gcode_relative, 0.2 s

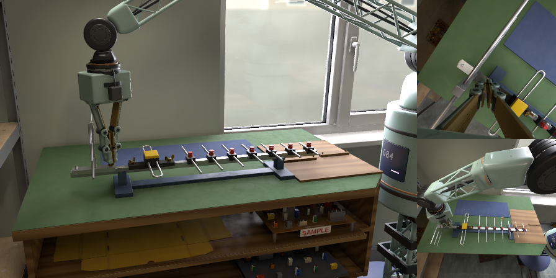R 1048 -57 907, 0 0 -100, -86 -50 0, 3. Base. Camera 1041 1078 1293, -23 -93 -29, -97 24 0

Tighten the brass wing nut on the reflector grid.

G91 G1 X-0.2 Y-0.4 Z-0.1 A-0.2 B0.1 C-17.9 S0.0
